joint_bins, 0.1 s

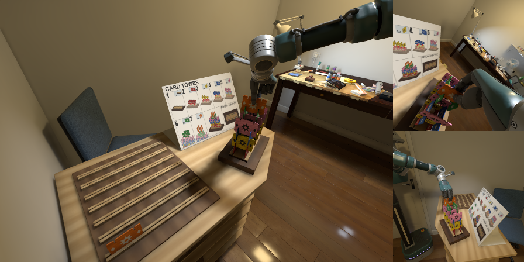R joints 44 117 -63 114 59 -79 113, 266 -627 267, 0 -9 -100, -17 -98 9, 0, tips 14 42 124, 23 54 126, 6 54 125, -10 43 56, -22 42 51. Torso joints 764. Base. Camera 253 30 544, 29 -78 -56, -93 -36 2

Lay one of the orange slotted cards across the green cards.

128 128 128 128 128 128 128 0 128 128 128 128 128 128 128 128 128 128 128 128 128 128 128 128 128 128 128
